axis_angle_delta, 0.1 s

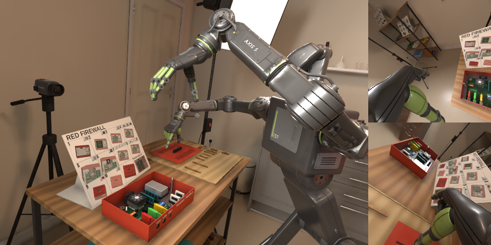R 446 -433 131, 0 0 -100, 70 71 0, 72, tips 15 -12 123, 15 106 124, 6 43 75, -10 40 66, -22 39 59. L 578 119 479, 0 0 -100, -100 0 0, 96, tips 15 12 123, 21 -106 124, 4 -106 125, -13 -107 122, -28 -104 102. Base. Camera 708 723 568, -25 -93 -25, -97 23 11

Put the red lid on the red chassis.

right position: -2.3 -5.4 0.0; rotation: 0.25 -0.10 -0.96 0.4; gripper: 7.2; thumb: 0.0 0.0 0.0; index: 0.0 0.0 0.0; middle: 0.0 0.0 0.0; ring: 0.0 0.0 0.0; little: 0.1 0.0 0.0
left position: 0.0 0.0 0.0
base: 0.0 0.0 0.0
